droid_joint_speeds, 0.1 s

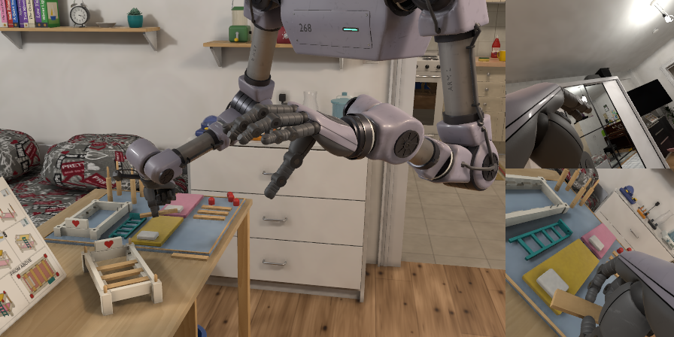R joints -16 24 88 1 -100 131, 204 -506 113, -5 9 -99, -68 -74 -3, 7, tips 15 30 108, 22 60 109, 5 44 64, -12 42 58, -28 40 52. L joints -17 6 137 22 -26 -4, 476 232 478, 80 -27 -54, -56 -1 -83, 96, tips 15 12 123, 26 -105 124, 5 -106 125, -16 -106 122, -40 -102 103. Torso joints 659. Base. Camera 938 779 679, -62 -73 -28, -76 64 0

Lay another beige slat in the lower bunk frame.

[0.57, -0.30, -0.36, -0.39, -0.05, -0.52, 1.00, 0.000, 0.000, 0.000, 0.000, 0.000, 0.000, 0.000, 0.000, 0.000, 0.000, 0.000, 0.000, 0.000, 0.000, 0.000, 0.00, 0.01, 0.00, 0.00, 0.00, 0.01, 0.00, 0.000, 0.000, 0.000, 0.000, 0.000, 0.000, 0.000, 0.000, 0.000, 0.000, 0.000, 0.000, 0.000, 0.000, 0.000, 0.000, 0.000, 0.000, 0.00]
